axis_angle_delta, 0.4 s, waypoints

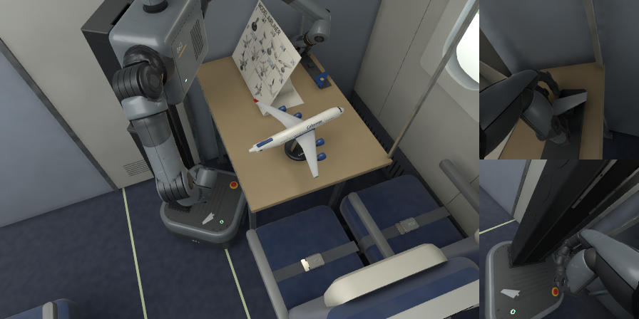R 76 -109 646, -2 1 -100, -72 69 2, 0, tips 17 39 107, 24 50 108, 6 44 69, -13 41 61. L 385 589 864, 2 15 -99, 96 -29 -2, 28, tips 17 -16 108, 27 -77 109, 6 -44 75, -13 -40 67. Base. Camera 530 -736 1939, -20 51 -84, 96 27 -6

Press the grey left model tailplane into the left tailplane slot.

right position: 0.0 0.0 0.0; rotation: 0.74 0.14 0.66 0.8; thumb: 0.0 0.1 -0.1; index: 0.0 -0.1 -0.1; middle: 0.0 0.0 0.0; ring: 0.0 0.0 0.0
left position: 0.0 0.0 0.0; rotation: 0.02 -1.00 -0.02 0.6; gripper: 2.1; thumb: 0.0 -0.5 0.0; index: 0.0 0.6 0.0; middle: 0.0 0.0 0.0; ring: 0.0 0.0 0.0
base: 0.0 0.0 0.0
